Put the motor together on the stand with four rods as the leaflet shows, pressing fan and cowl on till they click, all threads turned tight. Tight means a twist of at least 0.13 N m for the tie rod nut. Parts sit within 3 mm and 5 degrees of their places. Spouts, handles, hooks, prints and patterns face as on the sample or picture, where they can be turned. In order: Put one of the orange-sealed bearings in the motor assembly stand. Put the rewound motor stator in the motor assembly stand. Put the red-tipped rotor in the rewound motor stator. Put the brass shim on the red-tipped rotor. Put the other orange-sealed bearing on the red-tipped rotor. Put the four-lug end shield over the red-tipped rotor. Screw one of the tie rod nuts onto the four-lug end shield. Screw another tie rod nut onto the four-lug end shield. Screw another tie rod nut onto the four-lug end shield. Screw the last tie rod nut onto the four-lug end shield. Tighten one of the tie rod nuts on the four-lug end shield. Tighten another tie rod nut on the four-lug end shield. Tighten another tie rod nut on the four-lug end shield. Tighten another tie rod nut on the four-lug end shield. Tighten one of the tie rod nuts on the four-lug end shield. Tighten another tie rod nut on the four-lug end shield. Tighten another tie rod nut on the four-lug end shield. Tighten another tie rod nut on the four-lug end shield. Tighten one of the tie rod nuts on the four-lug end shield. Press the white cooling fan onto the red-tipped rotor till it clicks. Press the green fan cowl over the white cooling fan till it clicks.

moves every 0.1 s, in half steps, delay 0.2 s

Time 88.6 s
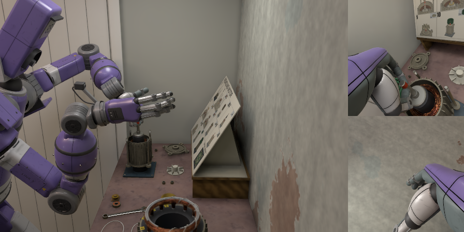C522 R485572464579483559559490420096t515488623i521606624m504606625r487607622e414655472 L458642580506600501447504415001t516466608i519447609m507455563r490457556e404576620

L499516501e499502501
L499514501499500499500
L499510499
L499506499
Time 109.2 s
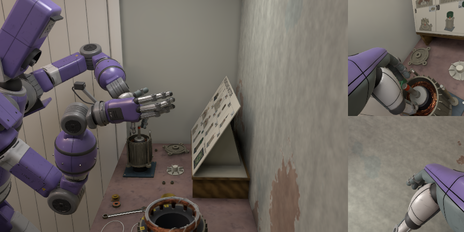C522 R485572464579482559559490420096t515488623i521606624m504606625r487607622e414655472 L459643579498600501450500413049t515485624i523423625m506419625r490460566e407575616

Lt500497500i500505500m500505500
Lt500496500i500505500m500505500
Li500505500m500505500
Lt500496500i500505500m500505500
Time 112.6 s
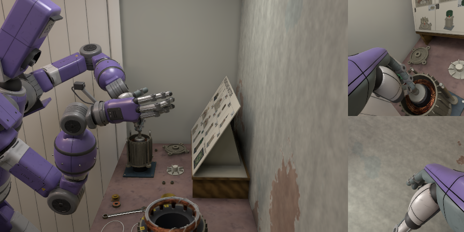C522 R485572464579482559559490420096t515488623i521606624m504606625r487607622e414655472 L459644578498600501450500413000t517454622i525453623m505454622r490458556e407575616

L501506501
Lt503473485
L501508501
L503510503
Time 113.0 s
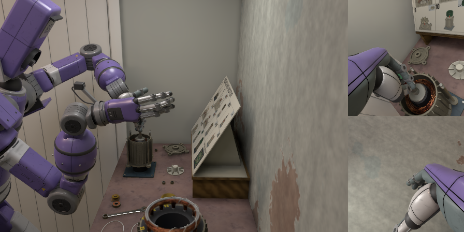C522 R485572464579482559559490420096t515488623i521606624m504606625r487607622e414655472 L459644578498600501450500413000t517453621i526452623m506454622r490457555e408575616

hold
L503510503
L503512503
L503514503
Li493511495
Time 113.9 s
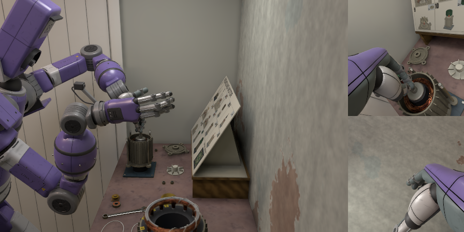C522 R485572464579482559559490419096t515488623i521606624m504606625r487607622e414655472 L459646578499600501450501413000t516450621i523448625m505455622r490457555e408576616

L500514503i497517492
L499516501
L499518501t504477486
L500518500
L500520500
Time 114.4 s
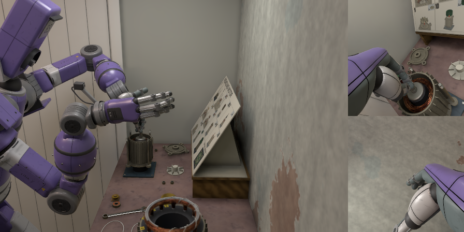C522 R485572464579482559559490420096t515488623i521606624m504606625r487607622e414655472 L459646578499600502450501413000t516450621i524449625m505455622r490457555e408576616

hold
L500520503
L500520503
hold
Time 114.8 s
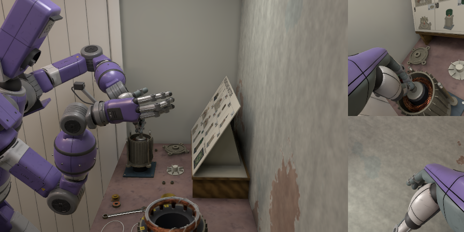C522 R485572464579482559559490420096t515488623i521606624m504606625r487607622e414655472 L459646578499600502450501413000t516450621i524449625m505455621r490457555e408577616

hold
L499516501
L497510500t503482490i496512494m500505497r500501501
L497504497t500501499i499499499m501491502r500501505
L496500496t499521504i500486501m500477505r500501507
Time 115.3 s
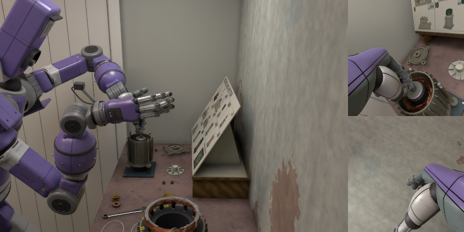C522 R485572464579482559559490420096t515488623i521606624m504606625r487607622e414655472 L460647578499600502450502413000t516450621i524449625m505456621r490457555e409577616

L494496494t500528504i501483501m501477504r500500507
L496496493i500483500m501478504r500501505
L499494496i500484500m502481502r500502504
L501492499i499486500m502483502
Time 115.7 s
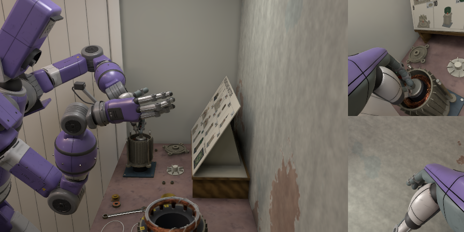C522 R485572464579482559559490420096t515488623i521606624m504606625r487607622e414655472 L458647577498600501450500413008t516464623i524441625m505442623r490458562e409577616

L501490499t500501500i498489500m503487501
L501486499
L501482501i497497500m503495500
L503480503m504498500
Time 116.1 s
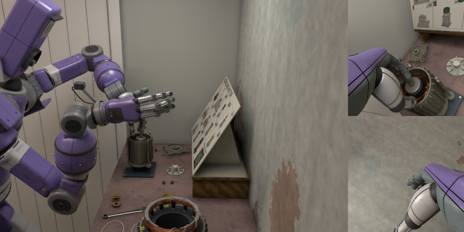C522 R485572464579482559559490420096t515488623i521606624m504606625r487607622e414655472 L457646575498600501450500413037t515477624i525426625m505425625r490460566e409576615

L503478503i497501501m504501500
L504474504i496502501m504503500
L506474506i496503501m504504500e493480498
L505476509i496502500m503505500e491486503
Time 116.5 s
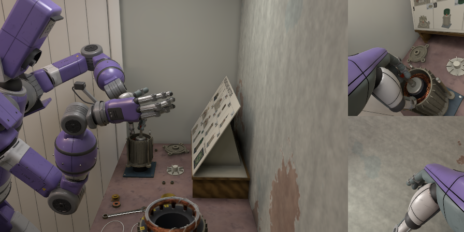C522 R485572464579482559559490420096t515488623i521606624m504606625r487607622e414655472 L457643575497600500450499413039t515477624i525424625m506422626r490460566e408575615

L505476511i497501500m503505499e493490501
L507476513i497499500m503504499
L505480511503500500500
L504486510i500499500m499501500
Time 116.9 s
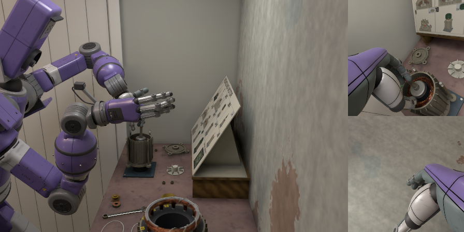C522 R485572464579482559559490419096t515488623i521606624m504606625r487607622e414655472 L458639576497600500450499413032t515477624i523432625m506428626r490460566e407573616

L504484507i501500500
hold
L499498501i502500500m499500500
Lm499500500
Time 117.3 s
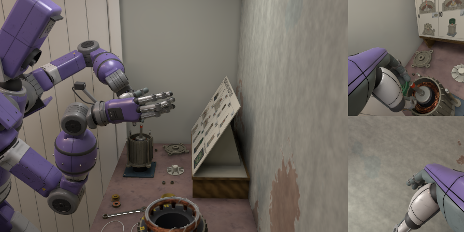C522 R485572464579482559559490420096t515488623i521606624m504606625r487607622e414655472 L459635579497600502450500413032t515477624i522429625m508429625r490460566e406571617

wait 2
Lt499507501i500491500m500496500r500500501
Lt498526501i500471497m500481500r500498515
Lt499544494i499453489m499462495r498475542
Lt501549482i497457485m498450485r497438546
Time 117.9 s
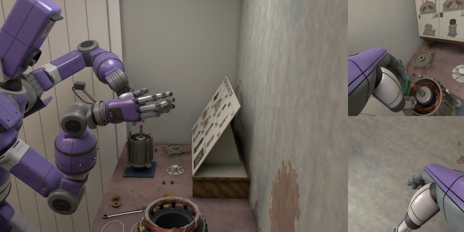C522 R485572464579482559559490420096t515488623i521606624m504606625r487607622e414655472 L459635579497600502450500413035t515478624i524428626m507429625r490460566e405571617

Lt501535481i497469484m498464486r496413520
Lt500518487r500433497
Lt500508493m499491494
Lt500502497m499494496r501491494
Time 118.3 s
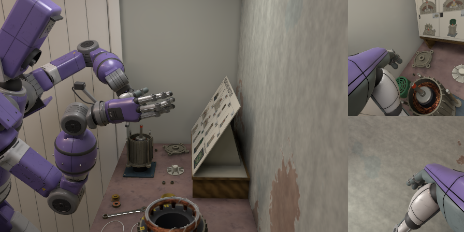C522 R485572464579482559559490420096t515488623i521606624m504606625r487607622e414655472 L459635579497600502450500413096t515528614i521377612m505379614r487403617e405571617

L501500501t500497502i500502502m499502502r500503503
L503504503500492500500t500491507i500508507m500510508r500510508
L506508503499482499500t500489509i500511509m500511509r500512510
L508516503500468497500t500490508i500512509r500505504
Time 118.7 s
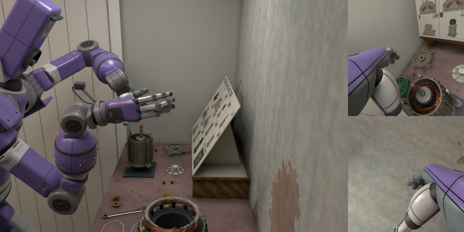C522 R485572464579482559559490420096t515488623i521606624m504606625r487607622e414655472 L459635579497600502450500413096t515536607i521371607m504371609r487371606e405571617

L511524506499456496500t500493505i500505504m500504504r500505503
L510532507499456496500t500497502i501500500m500499500r500503502
L508534506500466497500t500500499i500504501m500503501e523514481
L506536503499482499500t500506496i500502502m500502501e516514488
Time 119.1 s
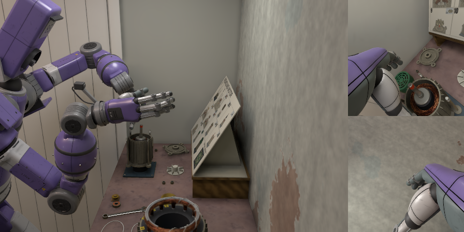C522 R485572464579483559558490419096t515488623i521606624m504606625r487607622e414655472 L460638580499600500470500405096t515524617i521383617m504382618r487381614e409573614

L501536501t500501499e510514493
L500536500500498500500t500495503i500499500
L500536500t500483507i500507502m500505501
L500538500t500499501i500501500m501500500
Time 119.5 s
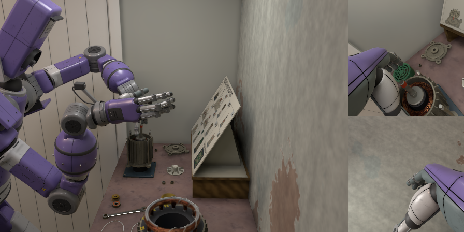C522 R485572464579483559559490420096t515488623i521606624m504606625r487607622e414655472 L462646581500600500486500401096t515526615i521384619m504384620r487384616e413577611

L500536500t500503499m500499500
L500532500t500507497
L500522500
L500512500i500499500
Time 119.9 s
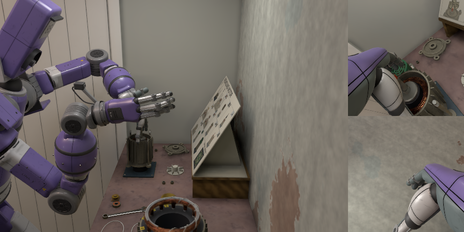C522 R485572464579483559559490420096t515488623i521606624m504606625r487607622e414655472 L462654581500600500487500401096t515519619i521386619m504385620r487384616e415581610

hold
hold
Lt500497502i500504502m500503502r500503502
Lt500495503i500507504m500505503r500505503
Lm500505503r500506503
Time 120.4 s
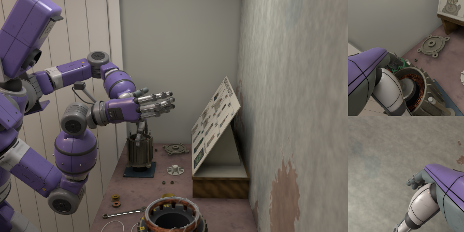C522 R485572464579482559559490420096t515488623i521606624m504606625r487607622e414655472 L462657581500600500487500401096t515522618i521385619m504384620r487384616e415583610

Lt500496502i500506503m500506503r500506503
Lt500496503i500506503m500505503r500505503
Lt500496502m500505502r500504502
Li500499500m500505501r500505501
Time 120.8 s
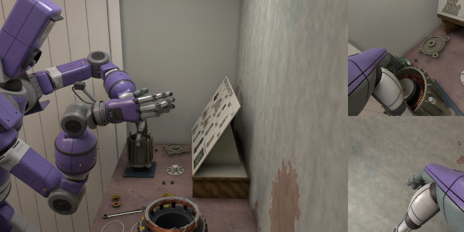C522 R485572464579482559559490420096t515488623i521606624m504606625r487607622e414655472 L462657581500600500487500401096t515517621i521392623m504390624r487390620e415582610

Lt501498500i500499500m500501500r500506500
Lt501480505i499508502m500505500
Lt501463505i499519504m500511501
Lt502450503i499525504m500516501r500508501
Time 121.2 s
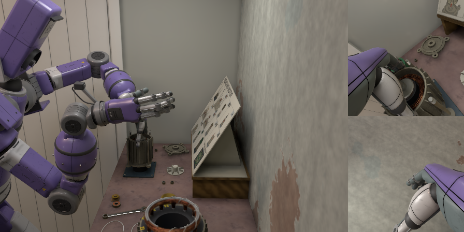C522 R485572464579482559559490420096t515488623i521606624m504606625r487607622e414655472 L462657581500600500487500401096t514515622i521393624m504394625r488396622e415582610

Li500523503m500512501r500509501
Lt503452498i500530503m499516500
Lt502452498r500509501
hold
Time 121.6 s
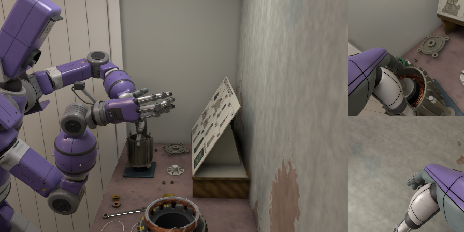C522 R485572464579482559559490420096t515488623i521606624m504606625r487607622e414655472 L462657580500600500487500401092t514505625i520399625m505399626r487398621e415582610

Lr500509501
hold
hold
L500502500t500452498i502529503
L499500499
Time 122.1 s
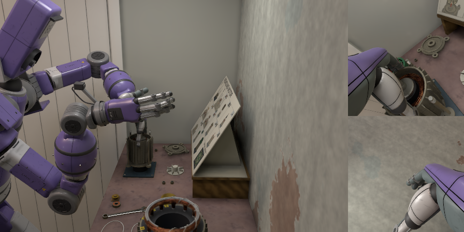C522 R485572464579482559559490420096t515488623i521606624m504606625r487607622e414655472 L462657580500600500487500401091t515505625i519399625m504399626r489401621e415582610

L497500497
L496500493
L495500491
L495498491
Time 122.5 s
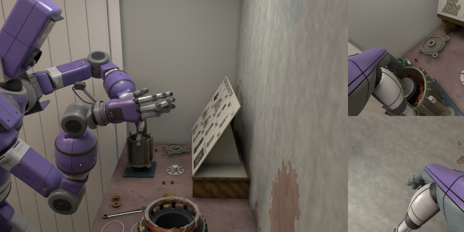C522 R485572464579483559559490420096t515488623i521606624m504606625r487607622e414655472 L461657580500600500487500401090t515505625i520399625m504399626r489401621e415582610

L496498493t499453498i502530503r497507501
L496496493
L497498494499500499500
L499500496
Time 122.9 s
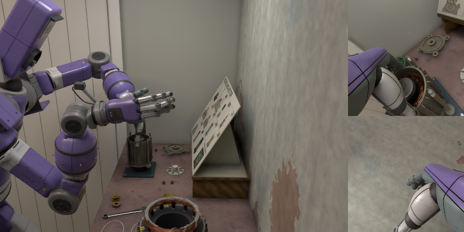C522 R485572464579483559559490420096t515488623i521606624m504606625r487607622e414655472 L460657579501600501487501401091t514505625i520399625m504399626r489401621e416583609

L499502499499500499500
L500502500
L500502500497502500500
hold
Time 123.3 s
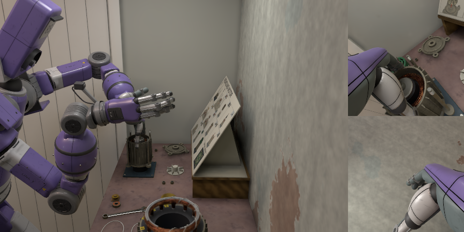C522 R485572464579482559559490419096t515488623i521606624m504606625r487607622e414655472 L460657578502600503487503401091t514505625i519399625m504399626r489401621e417583609

Lt498454498i503531503m501516500
hold
Lt497465500i502523503m501512500r498506501
Lt499488502i501508502m500504500r499502500
Lt500501500i500499500m500499500r500499500
Lt500501500i500499500m500498500r500498500
Lt500501500i500499500m500498500r500498500
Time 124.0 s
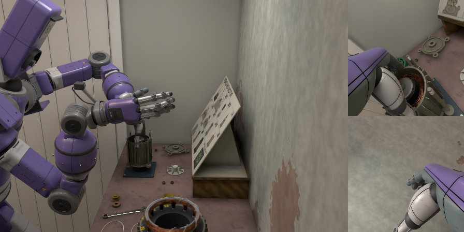C522 R485572464579482559559490420096t515488623i521606624m504606625r487607622e414655472 L460657578502600503487504401093t515506624i519398625m504399625r489401621e417583608

Lt500501500i501500500m500498500r500497500
Lt500505499i501497499m500494499r499495500
Lt500512495i502488494m500487495r499487496
Lt500514492i502489493m500486493r499488495
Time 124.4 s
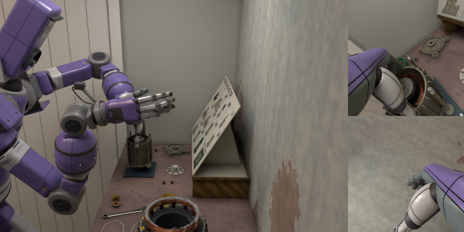C522 R485572464579482559559490420096t515488623i521606624m504606625r487607622e414655472 L460657578502600502486503401096t515510624i519394624m504396626r489398621e417583609

L500502500500500500500i503490493m500494496
Lt500503498i501498498
Lt502499501i500501501m500502501
Lt500497502
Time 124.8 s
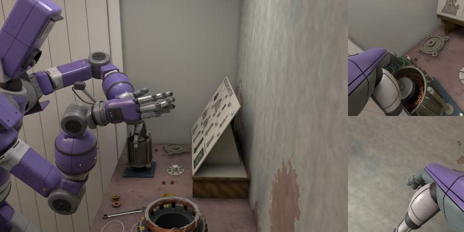C522 R485572464579483559559490420096t515488623i521606624m504606625r487607622e414655472 L460658578502600502486502401096t515523617i521383617m504384620r488385617e416583609

Lt502499500
Lt499499500i500501500
hold
L501498501
L501488501
L500474500
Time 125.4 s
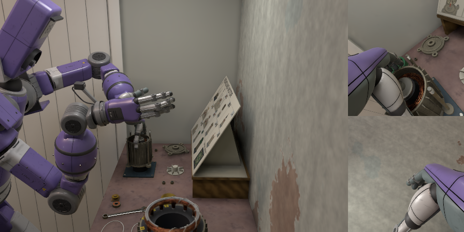C522 R485572464579482559559490420096t515488623i521606624m504606625r487607622e414655472 L460658578502600502486502401096t516521618i521386619m504385621r488385616e416583609

L497456500498500504500e490470504
L494446503498500507500
L494452503498500507500
L496468501498500507500
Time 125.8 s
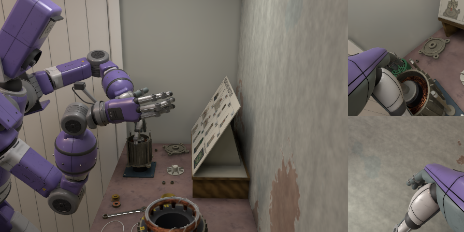C522 R485572464579482559559490420096t515488623i521606624m504606625r487607622e414655472 L460652578501600502486502401096t515521618i521386619m504385621r488385616e415580609

L499484501
hold
hold
hold
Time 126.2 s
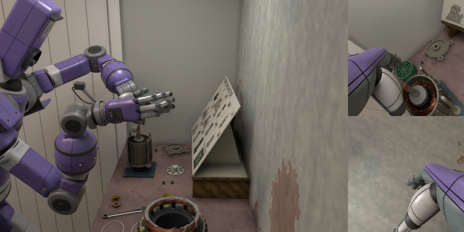C522 R485572464579482559559490420096t515488623i521606624m504606625r487607622e414655472 L459645579497600500486500401096t515521618i521386619m504385621r488385616e414576610

Lt500499501i500501501r499502501
Lt500497503i501504503m501503502r499518503
Lt500493504i502507504m502506503r500557492
Lt500493504i502507504m502507504r502570461
Lt500494502m501506503r503549451
Li501503501r502518461
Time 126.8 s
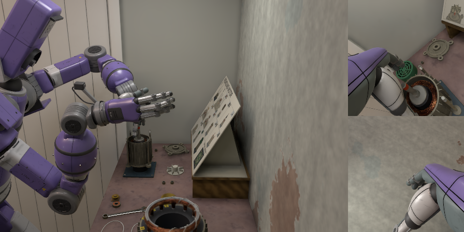C522 R485572464579482559559490420096t515488623i521606624m504606625r487607622e414655472 L459645579497600501486500401096t515516621i523391622m505389623r487426616e414576610

hold
Lr500501494
Lr500500497
Lt500489501i500510501m500506500
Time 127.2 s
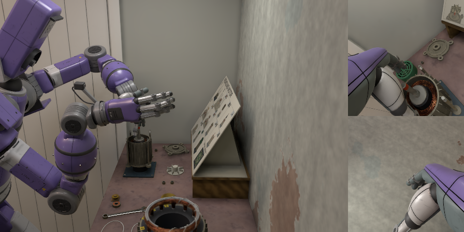C522 R485572464579482559559490420096t515488623i521606624m504606625r487607622e414655472 L459645579497600501486500401096t515512623i524395624m506394625r490460568e414576610

L500502500t500483501i500515501m500511500
Lt500484501i500515501m500512500
L500504500t500486500i500513500m500512500
L500504500t500486500i500513500m500512500
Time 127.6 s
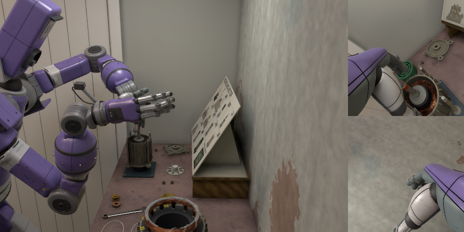C522 R485572464579482559559490420096t515488623i521606624m504606625r487607622e414655472 L459645579497600501486500401080t515499624i524407625m506402625r490460566e414576610

L500504500t500487500i500512500m500512500
L500504500t500489500i500512500m500512500
L500504500t500491500i500512500m500512500
L500504500t500492500i500512500m500512500
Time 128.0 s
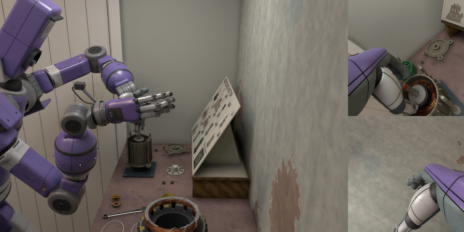C522 R485572464579482559559490420096t515488623i521606624m504606625r487607622e414655472 L459646579497600501486500401048t515483624i524422625m506417625r490460566e414577610

L500504500t500492500i500511500m500512500
L500504500t500491500i500505500m501512500
L500504500t500499499m500502499
L500504500t501485495i499509497m500507497r500500498
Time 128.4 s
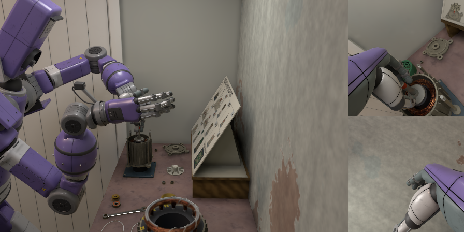C522 R485572464579482559559490420096t515488623i521606624m504606625r487607622e414655472 L459647579497600501486500401024t515473624i524437625m506432625r490460566e414577610

L500504500t500498500i500502500m500503500r500501500
L500504500t500500501m500503501r500500501
L500504500t500504502i500498501m500498501r500500501
L500504500t501487496i499507498m500506497r500499498
